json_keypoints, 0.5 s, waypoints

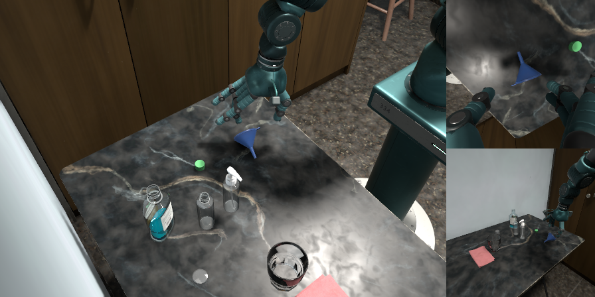R 486 -182 105, 17 1 -99, 87 -48 15, 80, tips 0 -50 144, 35 100 132, 12 48 146, -12 49 147, -35 102 129. Camera 960 374 862, -35 -53 -77, -82 57 -2
{"arm": {"points": [465.7, -183.0, 223.0, 442.8, -158.0, 97.4, 529.7, -205.6, 112.0], "thumb": [0.0, -50.2, 144.5], "index": [34.5, 99.9, 131.7], "middle": [11.5, 47.9, 146.3], "ring": [-11.5, 48.5, 146.7], "little": [-34.5, 102.5, 129.1]}}

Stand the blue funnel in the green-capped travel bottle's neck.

{"arm": {"points": [424.0, -262.7, 216.7, 422.1, -184.6, 112.6, 500.8, -247.2, 112.8], "thumb": [0.0, -50.0, 144.6], "index": [34.5, 102.6, 129.1], "middle": [11.5, 47.5, 146.4], "ring": [-11.5, 48.6, 146.7], "little": [-34.5, 103.0, 129.5]}}
